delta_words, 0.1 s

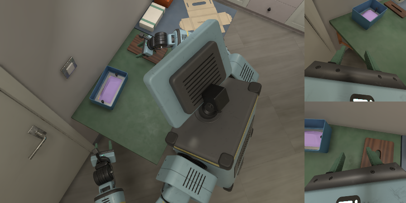R -49 1189 794, -61 77 17, 13 -12 98, 65. L -219 1185 216, -17 62 77, 98 1 21, 59. Base. Camera 1302, 3 93 36, 100 -3 0

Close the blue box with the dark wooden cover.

R right 17 down 2 away 15 tipnear 2 cw 8 tipleft 4 open 6 L near 2 tipaway 0 B500500500
